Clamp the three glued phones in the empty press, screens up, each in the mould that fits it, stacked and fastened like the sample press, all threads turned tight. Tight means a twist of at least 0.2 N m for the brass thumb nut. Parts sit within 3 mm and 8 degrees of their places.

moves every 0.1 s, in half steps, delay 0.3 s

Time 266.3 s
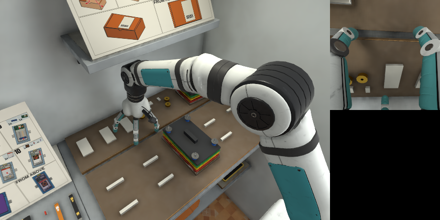C544 R472647387491599505403490520148t500419647i579475647m548567647r451567647l422475647e545551315

R518496513506486499500t500505500i490503500m494491500r506491500l511503500
R518498513504484498500t500506500i489503500m493491500r506491500l511504500
R518498513503484499500t500507500i489503500m493491500r506491500l511504500
R515498514503484499500t500508500i489504500m493491500r506491500l511504500
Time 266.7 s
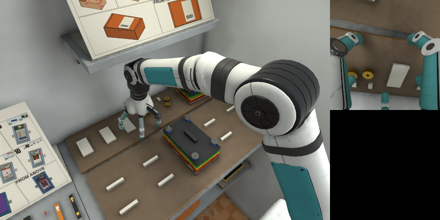C544 R475647390491599508401491509126t500428647i567478647m541557647r459557647l434479647e547550315

R515498514503484499500t500508500i489504500m493491500r507491500l511503500
R516500512504484498500t500508500i489504500m493490500r507491500l511503500
R518500513504486498500t500508500i489504500m493490500r507491500l511504500
R518498513503486499500t500509500i489504500m493490500r507490500l511504500
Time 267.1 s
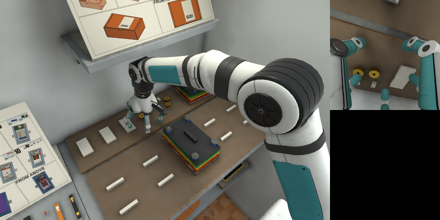C544 R479646393491599509400492496102t500437647i554482647m533546647r466546647l447483647e548550315

R517498515503484499500t500510500i488504500m493490500r507490500l512504500
R515498514503484499500t500510500i488504500m493490500r507490500l512504500
R515498514503486499500t500511500i488503500m493490500r507490500l512504500
R515500514504486500500t500511500i489503500m493490500r507490500l511503500
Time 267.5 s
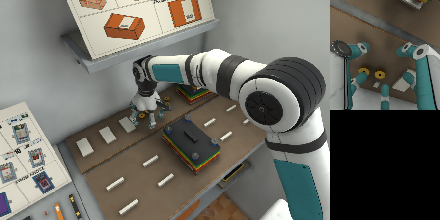C544 R481647396492599510401493486080t500445647i543486647m526536647r473537647l458487647e549550316

R515500514506484499500t500511500i494502500m497495500r504495500l505501500
R516498512504484498500t500511500i494502500m497495500r504495500l505501500
R518498513503484499500t500511500
R517498515503486499500t500504499i497501499m498498499r502497499l502501499
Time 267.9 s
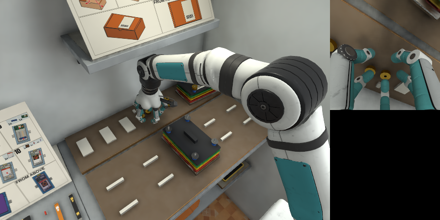C544 R484647399491599511403494475053t500459647i529490647m518525647r481525647l472491647e550550317

R517498515503486499500t500504498i492503497m495494497r505493497l508503497
R515498514504484498500t500502500i500500499m499500500r501499500l501500500
R515498514504484498500t500503500i501500500
R515498514503486499500t500503501i503499501m502502501r498502501l497499501
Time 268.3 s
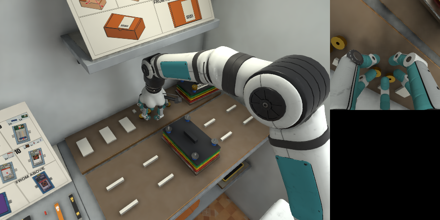C544 R488647402490599513407496462037t500471646i523492647m515520647r485520647l476492646e551550318

R515498514503486499500t500502499i496501499m498496498r502497498l504502498
R515498514504484498500t500507497i489503495m493490494r507490494l511504494
R515498514504484498500t500501500i501500500m501501500r499501500l499500500
R516498512504486498500i505499502l495498502
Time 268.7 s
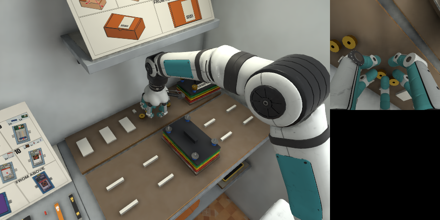C544 R490647405490599514412498453033t500474646i522493646m514519647r486519647l478492646e552550319

R518498513504486498500i507498503
R517496515503484499500
R515496514501484498500
R515498514502486497500
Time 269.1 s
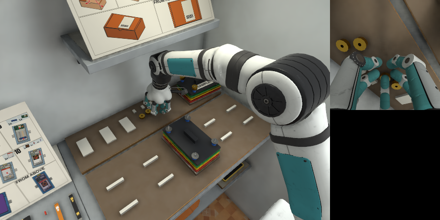C544 R493647408490598515418501443027t500477646i520494645m512517645r488517645l480494645e553550320

R515498514504486498500
R515498514504484498500
R516498512504484498500
R516498512504486498500
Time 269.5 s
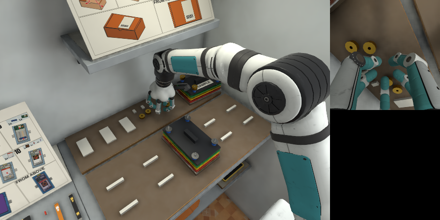C544 R496647412490598516426503433032t500476646i523493646m514519646r486520646l477492646e554551321

R515496514504486498500
R515496514504486498500
R515498514502486497500
R515498514502484497500
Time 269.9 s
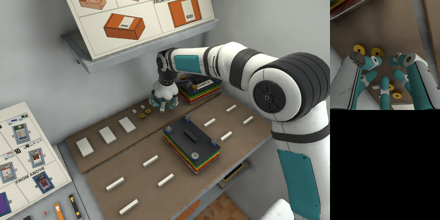C544 R499647415490598517433506426032t500476646i523493646m514520646r486520646l477492646e555551322

R515498514502484497500
R515498514501486498500
R513498513501488498500
R509498508501492498500
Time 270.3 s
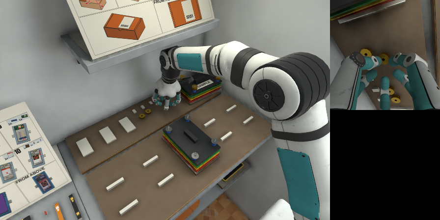C544 R502647418490598518442509419032t500476646i523493646m514520646r486520646l477492646e556551323

hold
hold
hold
hold
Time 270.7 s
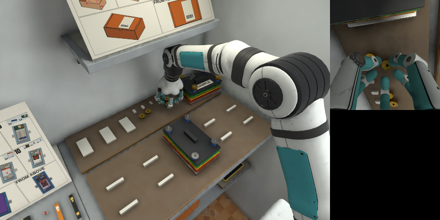C544 R504647421490598518450511414032t500476646i523493646m514520646r486520646l477492646e556552325

R501508498495500497500
R500520500486500492500
R499526502477500488500
R499522502473500486500t500501500i499500500m499500500r501499500l501500500
R502512501482500491500t500504500i496501500m498497500r503497500l504501500
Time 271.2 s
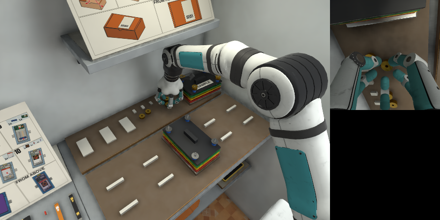C544 R504649421493599513450508414032t500476646i523493646m514520646r486520646l477492646e555555327

hold
R504498498t500504500i496501500m498497500r503497500l504502500
R501498498500500500500t500504500i496501500m497497500r503496500l504502500
Rt500504500i496501500m497497500l504502500
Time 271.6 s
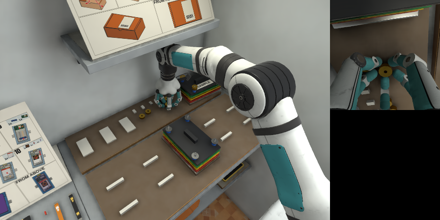C544 R504652421500600500451500413029t500478646i521493646m513519646r487518646l479493646e551562334

Rt500504500i500501500m497496500r500499500l499500500
Rt500502499i496501498m498497498r502496498l504501498
Rt500507496i489504494m494492494r506491494l511503494
Rt500511494i483505491m491487491r510486491l517505491
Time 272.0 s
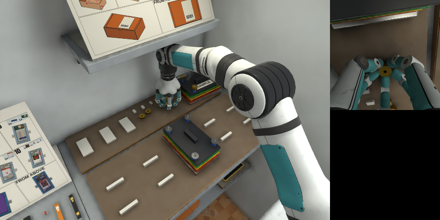C544 R504652421500600500451500413022t500482647i519494647m511516647r489516647l481494647e551562334

R503496499502500501500t500511494i484505491m492488492
R504482498515500507500
R504468493527498514500m491489492
R504464479527492514500t500511494i483505491m490488492r510487491l516504491
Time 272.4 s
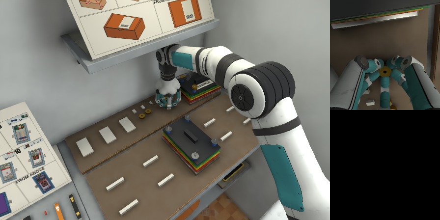C544 R504652421500600500451500413019t500483646i517495646m510514646r489514646l483495646e551562334

R505470465520486510500t500512493i482505490m490487491r511486490l517505490
R503476453511480505500
R504478444506474501500l517504490
R503482450504476498500
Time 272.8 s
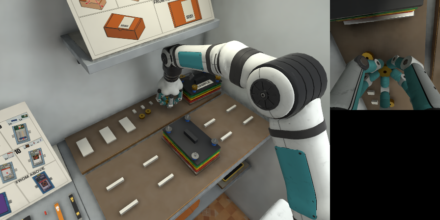C544 R504646418491598516454510412019t500483646i517495646m510514646r489514646l483495646e555553325

R501482456502480497500
R500478446500476496500
R502466428500466493500
R500454416496458491500
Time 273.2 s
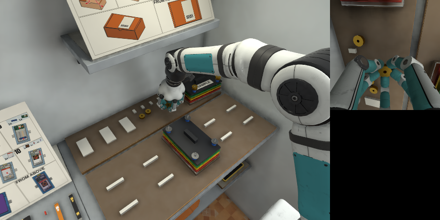C544 R504642408488597519470515406019t500483646i517495646m510514646r489514646l483495646e560545315

R498448412493454489500
R495452424491460488500
R495460443488468488500
R496470457489476491500
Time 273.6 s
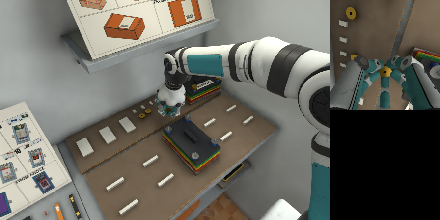C544 R504635392489598515496515401019t500483646i517495646m510514646r490514646l483495646e564540304

R497478463491480492500
R501482449492474490500i482504489m490488491r512487490l517503490
R505488435490470489500
R505496439493474493500
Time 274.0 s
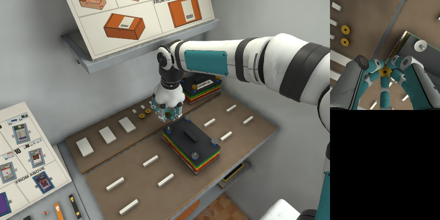C544 R503627380494600507520508402019t500483646i517495646m510514646r490514646l483495646e566537298

R506504457495482497500
R505504477497492498500
hold
hold
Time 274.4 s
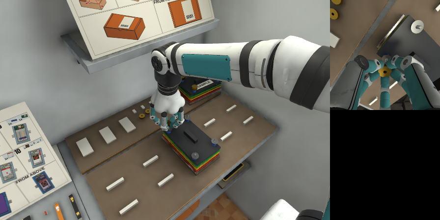C544 R503626367499600501539502408019t500483646i517494646m510514646r490514646l483495646e568536293

hold
R506500518
R508502533
R508506526
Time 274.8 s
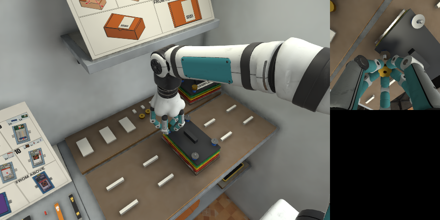C544 R503626365500600500541500409019t500483646i517494646m510514646r490514646l483495646e568536292

R505504508
R504504498
R502504497
R502504497
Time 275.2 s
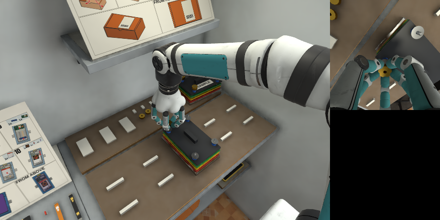C544 R504628370500600500541500409019t500483646i517494646m510514646r490514646l483495646e567537295

R502504497i482504490l517502491
R503504499
R502504501
R502504501
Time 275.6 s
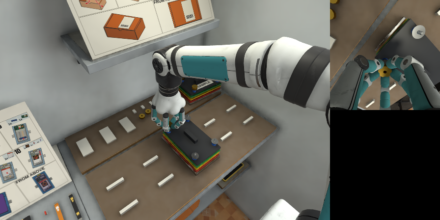C544 R504629370500600500541500409019t500483646i517494646m510514646r490514646l483495646e567537295

R503504499
hold
hold
hold
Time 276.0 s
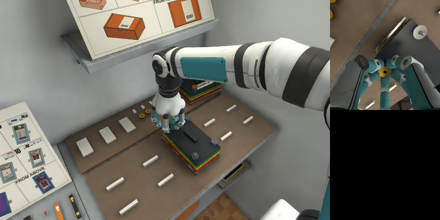C544 R504630370500600500541500409019t500483646i517494646m510514646r490514646l483494646e566537295

R503506499t500516490i477505485m487484487r515483486l522504486
R503512499i476506484m486483486r516482485l524505485
Rt500517490
R502500501500506500500m486482486
R502502501500542500500
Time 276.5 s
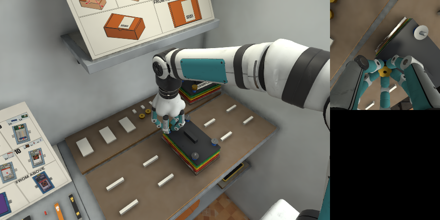C544 R504632370500600500541500409018t500483646i517494646m510514645r490514646l483494646e566537296

R502504501500582500500
R502504501500600500500
R502504501500604500500
R502504501500606500500
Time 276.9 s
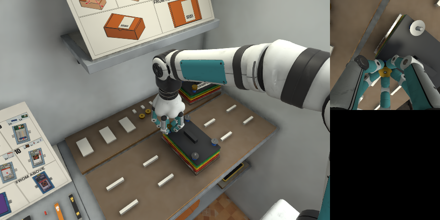C544 R504632370500600500520500402018t500484645i517494646m510514645r490515646l483495646e566537296

R502504501500606500500
R502504501500604500500m485483486r515481485l524503485
R502504501500604500500
R502504501500606500500
